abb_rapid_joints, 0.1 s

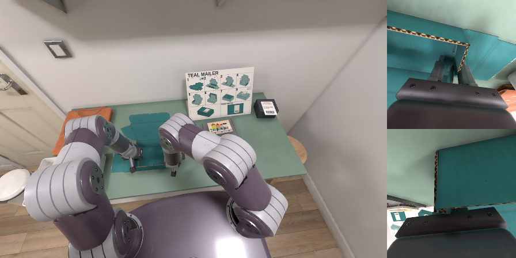R joints -40 46 46 83 54 -34 -12, 449 5 23, 60 -8 -79, 8 100 -5, 15. L joints 6 28 66 70 33 3 -41, 449 224 22, 24 0 -97, 5 100 1, 33. Torso joints 753. Base. Head -10 54. Camera 10 -12 839, 57 -10 -81, -17 -98 0
T_ROB_R: MoveAbsJ [-39.8,46.2,45.7,82.7,53.7,-33.9,-11.7], vmax, fine, tool0;
T_ROB_R: g_MoveTo 14.9;
T_ROB_L: MoveAbsJ [6.0,28.2,66.2,69.6,32.7,2.8,-41.3], vmax, fine, tool0;
T_ROB_L: g_MoveTo 33.4;
Set_torso [753.1];
Set_base [0.0,0.0,0.0];
Set_head [-9.9,54.4];

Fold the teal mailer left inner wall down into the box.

T_ROB_R: MoveAbsJ [-40.5,48.6,46.1,80.9,54.0,-36.5,-11.4], vmax, fine, tool0;
T_ROB_R: g_MoveTo 13.2;
T_ROB_L: MoveAbsJ [6.1,28.5,65.7,69.8,32.6,2.9,-41.2], vmax, fine, tool0;
T_ROB_L: g_MoveTo 0.4;
Set_torso [752.2];
